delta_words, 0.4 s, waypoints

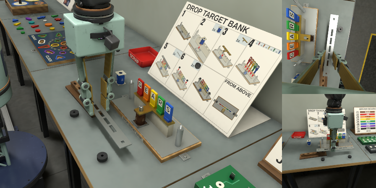R -95 428 609, 0 100 0, -86 0 -51, 31. Base. Camera 506, 3 54 84, 100 -6 0

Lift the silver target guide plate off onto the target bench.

R left 19 down 13 near 12 tipaway 0 close 31 B500500500
